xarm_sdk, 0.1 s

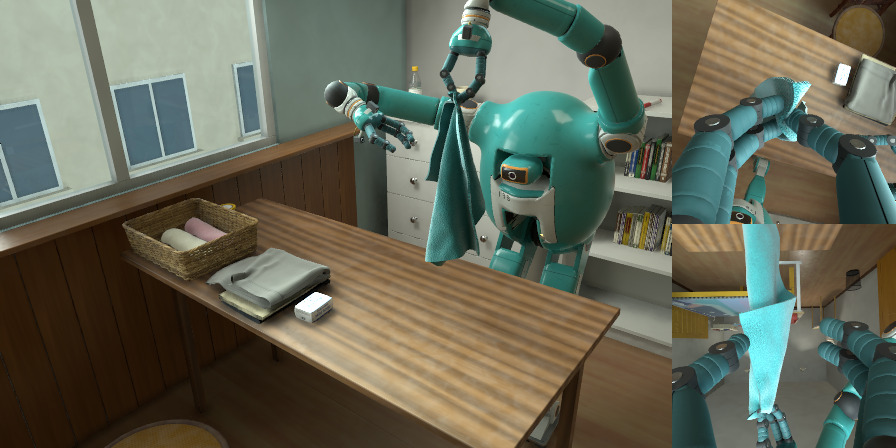R 495 -185 1170, -1 87 -48, -100 -2 -2, 60, tips 0 -39 145, 12 38 147, -12 38 147. L 541 12 1321, 38 0 -93, 27 -96 11, 0, tips 0 9 145, 12 -8 147, -12 -7 147. Base. Camera 1623 623 1557, -67 -62 -40, -66 75 -6
right.set_servo_cartesian([495.1, -184.7, 1169.8, -177.1, 61.0, -86.3])
right.set_gripper_position(401)
right.move_thumb(0.0, -38.7, 145.4)
right.move_index(11.5, 38.0, 146.7)
right.move_middle(-11.5, 37.8, 146.5)
left.set_servo_cartesian([541.5, 11.8, 1321.2, 173.1, -21.3, 18.2])
left.set_gripper_position(0)
left.move_thumb(0.0, 9.0, 145.3)
left.move_index(11.5, -7.9, 146.8)
left.move_middle(-11.5, -7.0, 146.6)
base.move(0.0, 0.0, 0.0)

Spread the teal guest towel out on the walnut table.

right.set_servo_cartesian([489.4, -181.1, 1177.8, -177.5, 63.4, -86.6])
right.set_gripper_position(408)
right.move_thumb(0.0, -39.0, 145.4)
right.move_index(11.5, 38.8, 146.7)
right.move_middle(-11.5, 38.0, 146.5)
left.set_servo_cartesian([541.5, 11.8, 1321.3, 175.8, -21.8, 10.9])
left.move_thumb(0.0, -4.4, 139.6)
left.move_index(11.5, 2.7, 142.5)
left.move_middle(-11.5, 2.7, 142.3)
base.move(0.0, 0.1, 0.0)
